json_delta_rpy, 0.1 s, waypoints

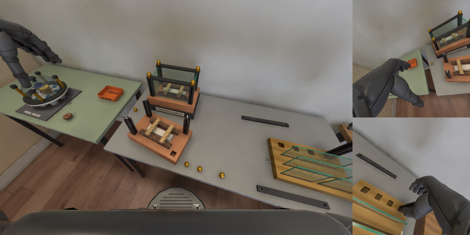R 309 -716 231, 1 1 -100, 95 -30 0, 55, tips 15 12 124, 21 82 126, 4 82 125, -12 82 122, -27 84 110. L 369 357 473, 0 0 -100, -100 0 0, 96, tips 15 12 123, 21 -106 124, 4 -106 125, -13 -107 122, -28 -104 102. Base. Head 0 51. Camera 67 -1 650, 62 0 -78, 0 -100 0

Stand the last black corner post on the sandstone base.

{"right": {"position": {"x": -8.1, "y": -56.8, "z": -16.5}, "rotation": {"roll": -0.5, "pitch": 0.0, "yaw": -0.2}, "thumb": {"thumb_x": 0.1, "thumb_y": -0.8, "thumb_z": 0.0}, "index": {"index_x": -0.2, "index_y": 0.8, "index_z": -0.3}, "middle": {"middle_x": 0.1, "middle_y": -0.1, "middle_z": -0.2}, "ring": {"ring_x": 0.0, "ring_y": 0.2, "ring_z": 0.0}, "little": {"little_x": -0.4, "little_y": -0.3, "little_z": -0.5}}, "left": {"position": {"x": 0.0, "y": 0.2, "z": -0.4}, "rotation": {"roll": 0.1, "pitch": 0.0, "yaw": 0.0}}, "base": {"forward": 0.2, "left": -0.2, "turn_left": 0.0}, "head": {"pan": 0.1, "tilt": 0.0}}
